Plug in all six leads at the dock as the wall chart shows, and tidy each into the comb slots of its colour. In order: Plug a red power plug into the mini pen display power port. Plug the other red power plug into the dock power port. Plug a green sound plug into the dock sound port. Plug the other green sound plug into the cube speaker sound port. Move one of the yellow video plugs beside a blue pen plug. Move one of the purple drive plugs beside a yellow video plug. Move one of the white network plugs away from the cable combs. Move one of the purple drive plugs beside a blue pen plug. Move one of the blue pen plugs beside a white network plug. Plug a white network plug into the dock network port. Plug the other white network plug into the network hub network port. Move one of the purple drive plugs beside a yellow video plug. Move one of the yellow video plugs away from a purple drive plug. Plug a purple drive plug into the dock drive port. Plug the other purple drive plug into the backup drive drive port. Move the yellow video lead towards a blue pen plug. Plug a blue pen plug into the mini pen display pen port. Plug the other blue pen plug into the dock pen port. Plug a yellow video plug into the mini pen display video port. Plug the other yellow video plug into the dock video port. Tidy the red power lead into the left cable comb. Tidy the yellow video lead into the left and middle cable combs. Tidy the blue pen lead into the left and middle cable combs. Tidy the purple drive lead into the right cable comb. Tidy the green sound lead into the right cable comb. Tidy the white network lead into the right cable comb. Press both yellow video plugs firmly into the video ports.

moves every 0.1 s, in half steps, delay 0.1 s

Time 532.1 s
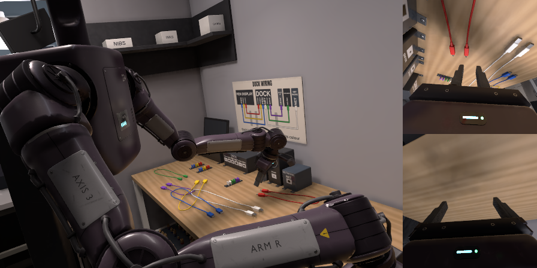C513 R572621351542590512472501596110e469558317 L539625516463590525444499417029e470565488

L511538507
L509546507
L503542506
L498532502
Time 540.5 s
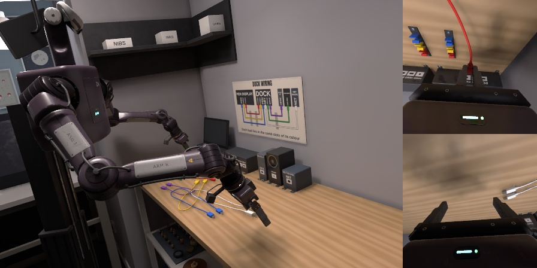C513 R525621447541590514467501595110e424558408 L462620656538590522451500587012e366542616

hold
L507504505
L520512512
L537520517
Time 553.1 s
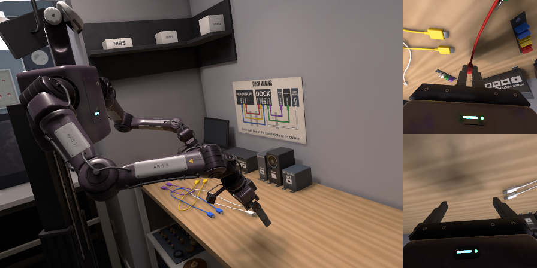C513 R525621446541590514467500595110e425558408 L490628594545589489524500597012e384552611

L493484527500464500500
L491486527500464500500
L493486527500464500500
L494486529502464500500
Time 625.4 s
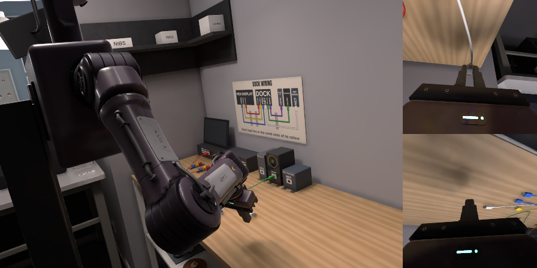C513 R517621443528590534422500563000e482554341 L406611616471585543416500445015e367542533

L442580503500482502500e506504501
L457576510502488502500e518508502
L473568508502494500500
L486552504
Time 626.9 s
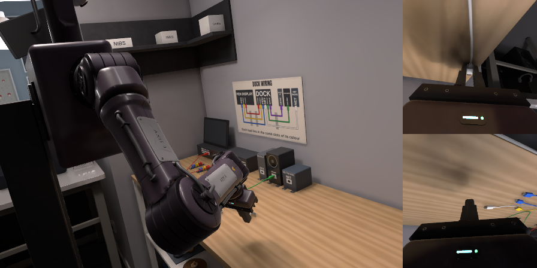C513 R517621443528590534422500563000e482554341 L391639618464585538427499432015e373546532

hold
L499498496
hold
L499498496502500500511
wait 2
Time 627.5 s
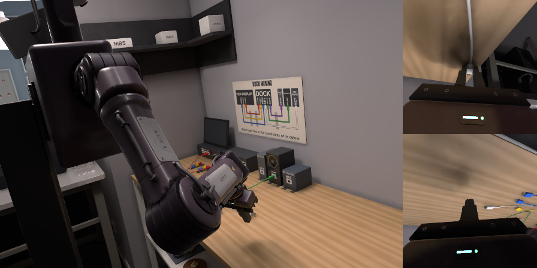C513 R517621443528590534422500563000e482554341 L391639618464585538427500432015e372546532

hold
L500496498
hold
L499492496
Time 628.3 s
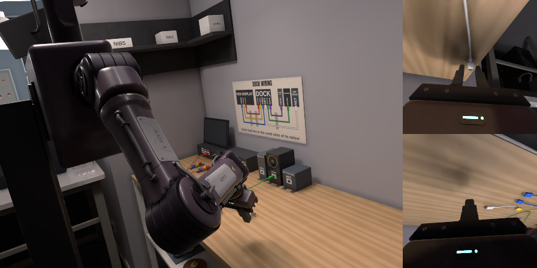C513 R517621443528590534422500563000e482554341 L392634618464585538427500432026e370545532

L544462484498514498500
L570478477496522497500
R500500498 L593490472493528495500
L605498468491532495500e531508504
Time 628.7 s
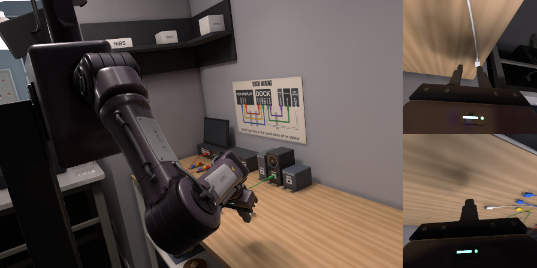C513 R517621443528590534422500563000e482554341 L403628614471587540418500442034e368544532

L609498466491532495500e535506508
R498498498 L609500466491534495500
L607500466491534495500
R498498498 L605498466492532497500
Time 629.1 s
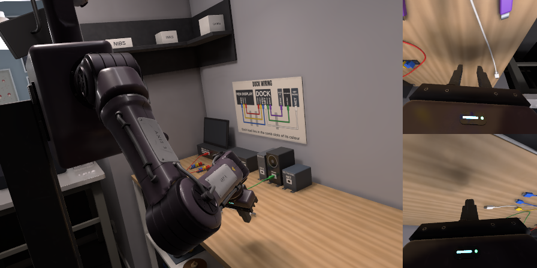C513 R517621443527590534422500563000e482554341 L428628608485590540406500465034e375546533

L605498466492532497500
L605498468492532497500
L601498469492532499500
R498500500 L585498473492528499500
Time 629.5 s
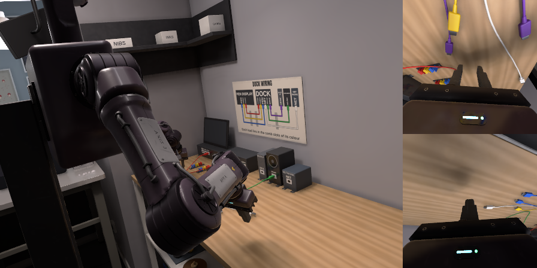C513 R516621443528590534422500563000e482554341 L451628601496593536401500489034e387548533

L558498480494518499500
R498498498 L533498488496510499500
hold
hold
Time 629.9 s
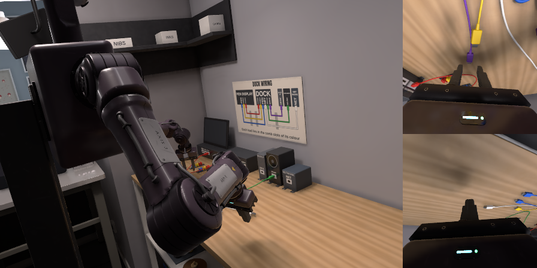C513 R516621444527590534422500563000e482554341 L463628597500595532400500502034e397548533

L498498498
hold
hold
hold
R502500498
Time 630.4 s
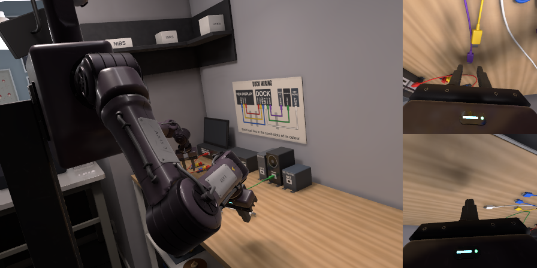C513 R516621444527590534422500563000e482554341 L463628597501595532400500502034e397548533

hold
hold
hold
L498506496502502500500
L498516496
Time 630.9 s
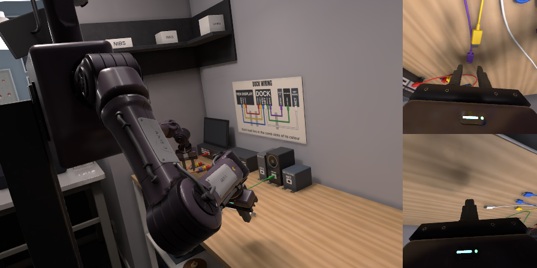C513 R517621443527590534422500563000e482554341 L463628597501595532400500502034e397548533

L498526496
L499532496
L499534496500502500500
L500528498
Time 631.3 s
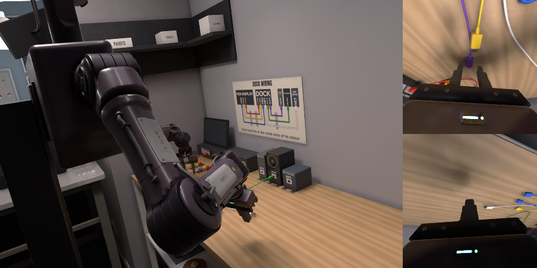C513 R517621443528590534422500563000e482554341 L463634597501595533400500503034e398549532

L500518498
L499510496
L498504496
hold
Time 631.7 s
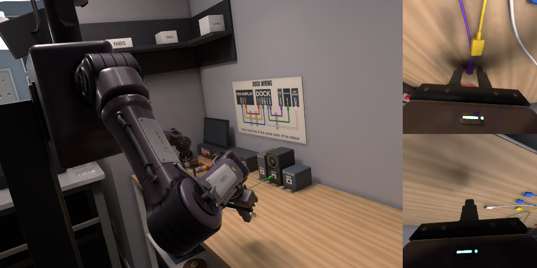C513 R517621444527590534422500563000e482554341 L463639597501595532400500503034e400549531

hold
L500498498500500500466
hold
hold
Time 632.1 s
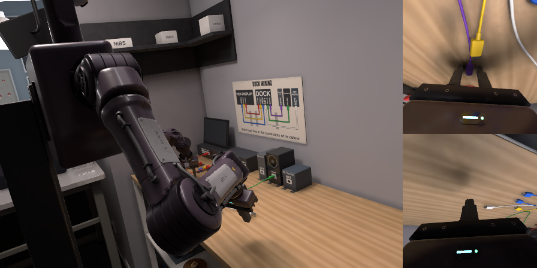C513 R517621443528590534422500563000e482554341 L463640597501595532400500503034e400549531

hold
hold
hold
hold
L506494497
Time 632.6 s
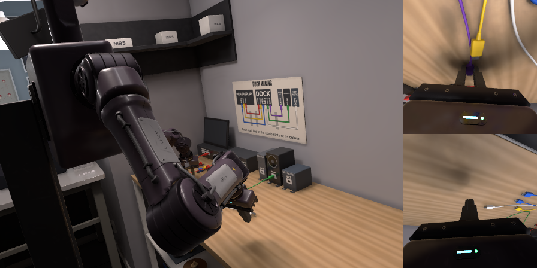C513 R517621443527590534422500563000e482554341 L463640597501595532400500503017e400549531

L514490496500502500500
L526484495500508500500
L531476494500516500500
L533468490500524500500
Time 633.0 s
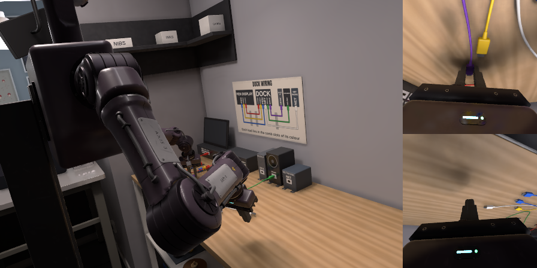C513 R517621444528590534422500563000e482554341 L468638597502595532400500508017e402549531

L531464488500532500500e504484512
L530462486500536500500e502482514
L532462482500536500500
L537464473500536500500
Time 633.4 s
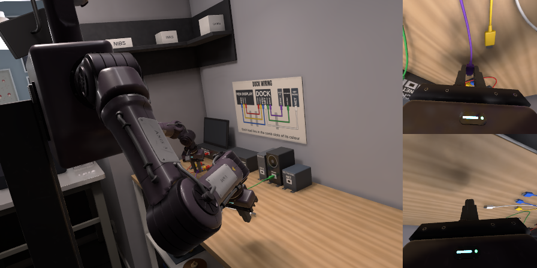C513 R517621443528590534422500563000e482554341 L475630594510595531405500532017e402546534

L541464471500536500500
L542464466500538500500
L542466462500538500500
L541466460500536500500
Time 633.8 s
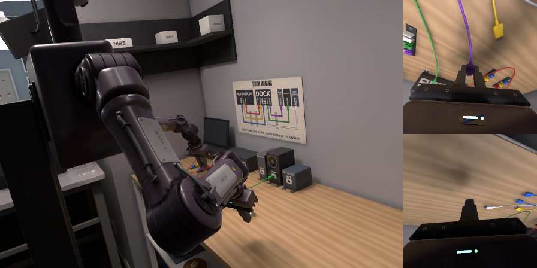C513 R517621443527590534422500563000e482554341 L484623588518595527418499558017e403544535

L541466460500536498500
L539468461500536498500
L535472457498538500500
L530476450498538500500
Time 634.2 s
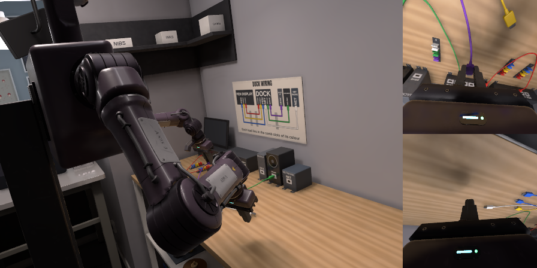C513 R517621443527590534422500563000e482554341 L494616579526594521438500578017e405543536

L523480447500536500500
L519484443500536500500
L517484441500536500500
L519484441500536500500
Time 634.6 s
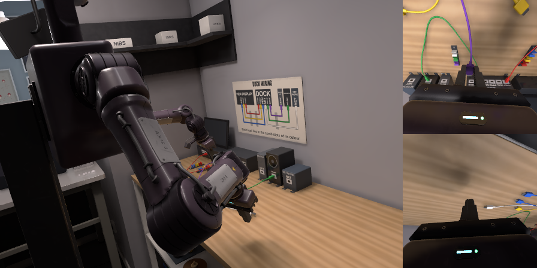C513 R517621443527590534422500563000e482554341 L499612567530595512463500593017e406542536

L519486441500536500500
L517486441500538500500
L512488440500538500500
L502494439500536500500
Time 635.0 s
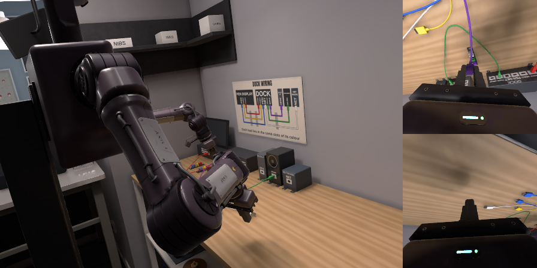C513 R517621443527590534422500563000e482554341 L503609555532595503491500600017e407542535

L496500438498536500500
L490504439498536500500
L488506437500538500500e496500501
L486508437500538500500
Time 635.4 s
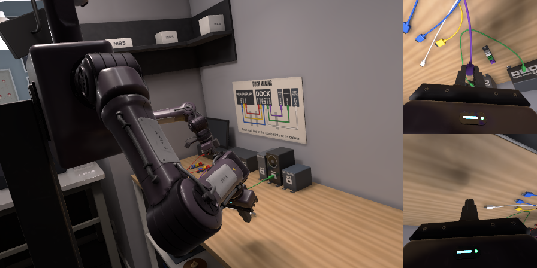C513 R517621443527590534422500563000e482554341 L503610541532595494519500598017e407543535

L486506437500536500500
L486508435500536500500
L482510438498536500500
L476512439498536500500
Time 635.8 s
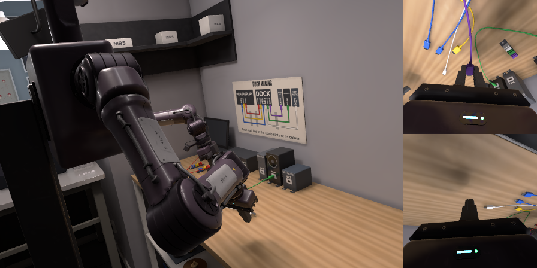C513 R517621443527590534422500563000e482554341 L500612527529595485546500589017e406544535

L468516440500538500500
R498498498 L460522443500538500500
L456524443500536500500
L456524443500536500500
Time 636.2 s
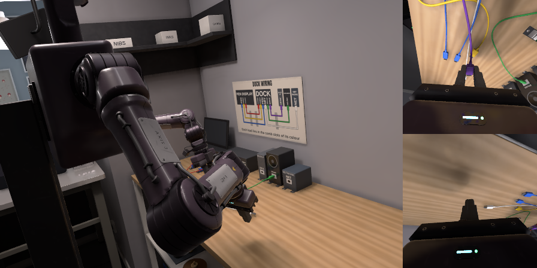C513 R517621443527590534422500563000e482554341 L493616514523595478569500572017e403546534

L456526441500538500500
L452528444498536500500
L447530446498536500500
L439536451500536500500
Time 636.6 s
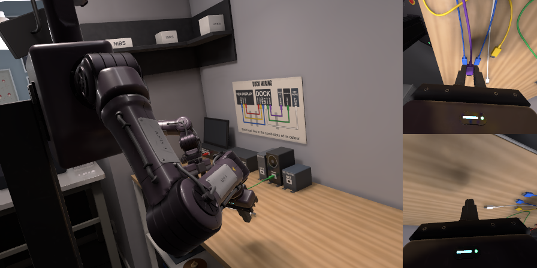C513 R517621443527590534422500563000e482554341 L483622502516595471587500550017e400548532

L436540458500534500500
L447542466500526500500
L463540477500518500500
L480538488500510500500
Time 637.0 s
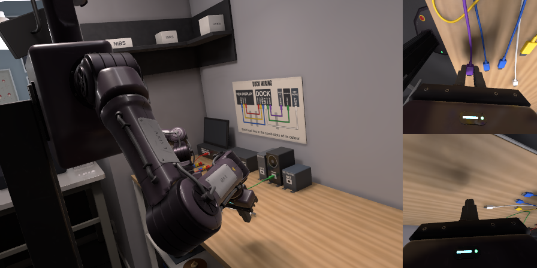C513 R517621443527590534422500563000e482554341 L471632493509595469596500528017e394550531

L494534497
L498526498
L498516498
hold
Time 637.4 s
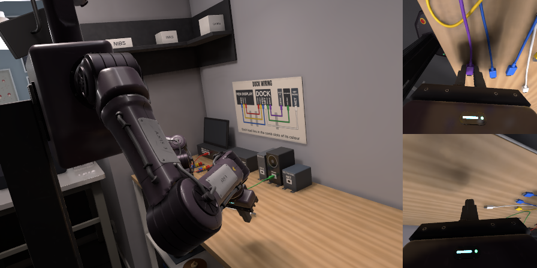C513 R517621443527590534422500563000e482554341 L469639492508594468597501526017e394552530

L498500500
hold
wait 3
L498500500
L496500502
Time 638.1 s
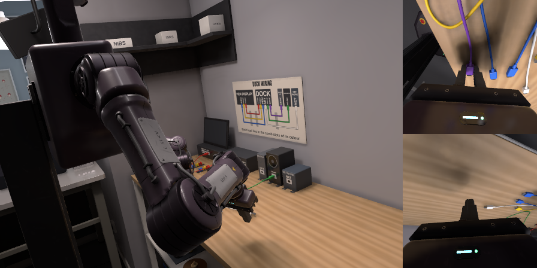C513 R517621443527590534422500563000e482554341 L469639492508595468597500526017e394552529

hold
hold
hold
L500498498500500500511
hold
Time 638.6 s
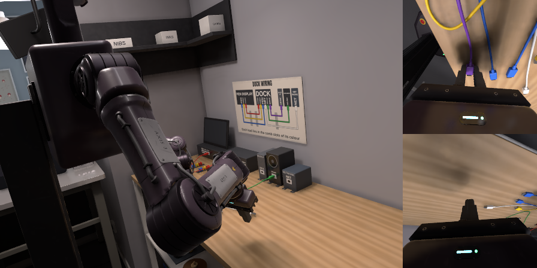C513 R517621443527590534422500563000e482554341 L469639493508595468597500526017e394552529

hold
hold
hold
hold
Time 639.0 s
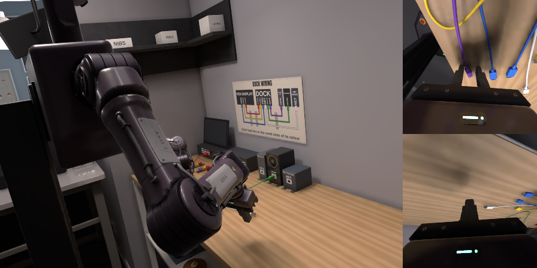C513 R517621443527590534422500563000e482554341 L469639492508595468597501526028e394552529

L498494500
L498484500
L500470498
L504458498500500498500
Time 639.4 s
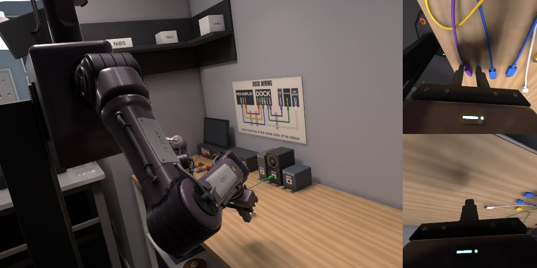C513 R517621443527590534422500563000e482554341 L469638493508595468597500526028e394552530

L520454495496496499506
L541458489490488497500
L566468483485484496500
R500500498 L582480481485480494500
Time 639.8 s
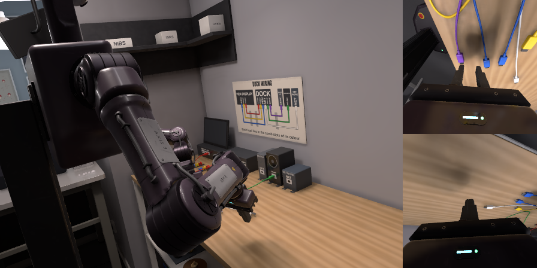C513 R517621443528590534422500563000e482554341 L474628491511593465595500530028e396550531

L578486482485480494500
L555490485489486495500
L529494490494492497500
hold
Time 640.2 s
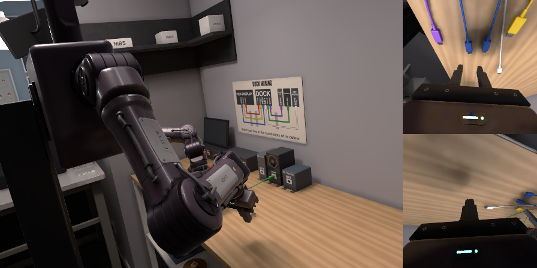C513 R517621443527590534422500563000e482554341 L490625488519589458591500542034e404552527

R496498499 L498498500
hold
hold
hold
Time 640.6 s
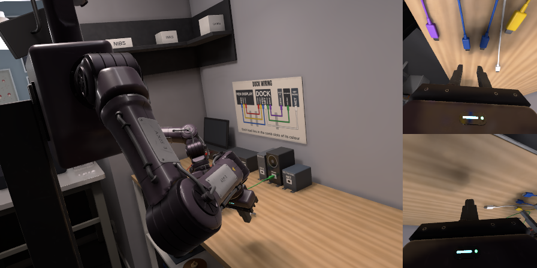C513 R517621443527590534422500563000e482554341 L492625487521588457590500544034e405553527

L498500500
R498498500
R496498501
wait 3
B502504498
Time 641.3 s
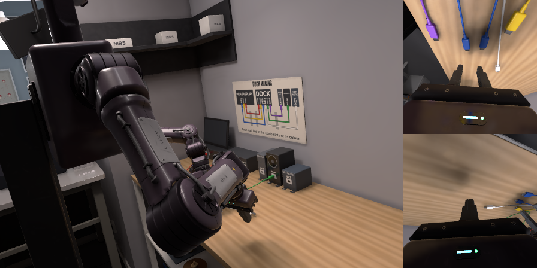C513 R517621443527590534422500563000e482554341 L492625487521588457590500544034e405553527

B509514494
B516525489
B519531487
B516527488
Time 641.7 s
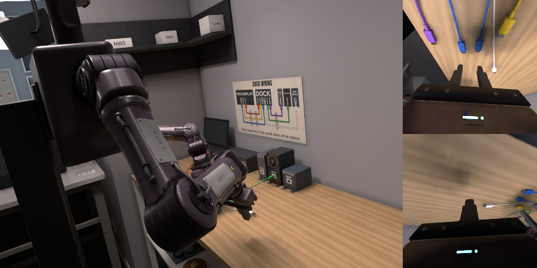C513 R517621448528590534424500565000e480554347 L493625493519588457591500541034e407553534

B509516493
hold
hold
hold
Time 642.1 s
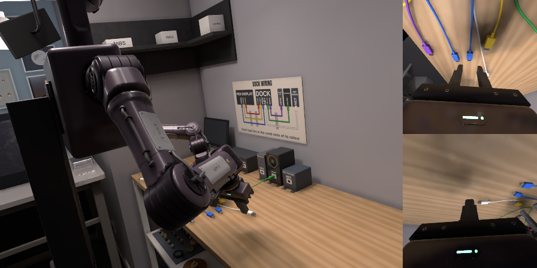C513 R517621456529590532425501566000e478554353 L494625501519588456592500540034e409553543

hold
hold
hold
hold
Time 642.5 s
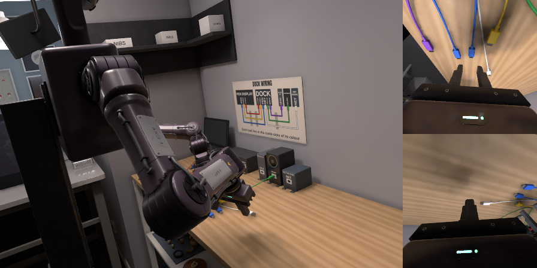C513 R517621454529590533425500566000e478554353 L494625499519588456592500540034e409553542

hold
hold
L499510494
L499526496
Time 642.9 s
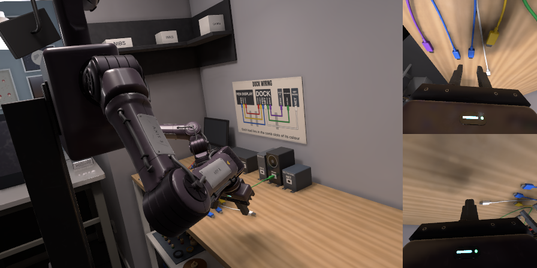C513 R517621454529590533425500566000e478554353 L494625499519588456592500540034e409553542

L500538498500498500500
L499546496
L499544496502498500500
L500534498
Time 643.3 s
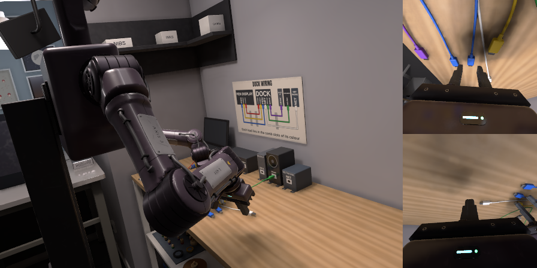C513 R517621454529590533425500566000e478554353 L494635498519588456591501541034e410554540

L498522498
L496512499
L496504501
L498500500
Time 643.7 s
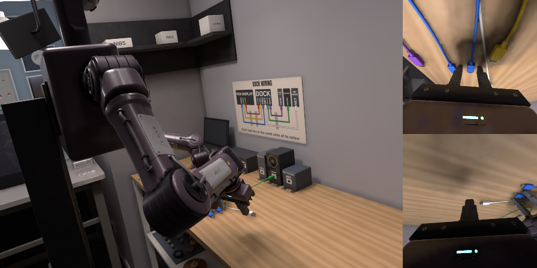C513 R517621454529590533425500566000e478554353 L494639498519588457591500541034e410556538

hold
L498498500500500500466
hold
hold
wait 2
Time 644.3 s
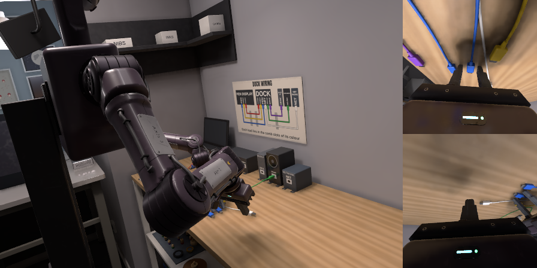C513 R517621454529590533425500566000e478554353 L494639498519588457591500541027e411556538

hold
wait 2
L498494500
L498484500
L501468506500494498500
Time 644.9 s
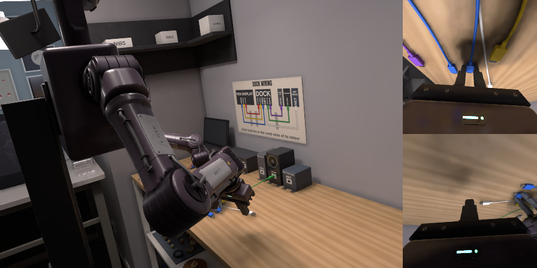C513 R517621454529590533425500566000e478554353 L494639498519588457591500541017e411556538

L506452515500488498500
L511440525500480500500
L517434536500472502500
L521432542500466500500
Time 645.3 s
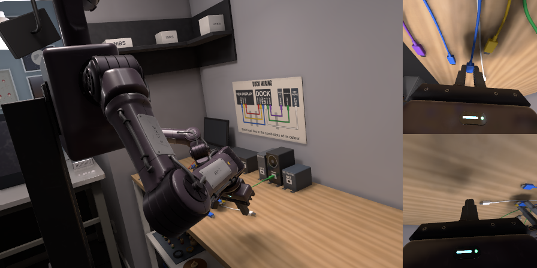C513 R517621454529590533425500566000e478554353 L496629502524588459587500549017e407554541

L522430546500464500500
L518434548498464500500
L513442555500464500500
L506452560500464500500
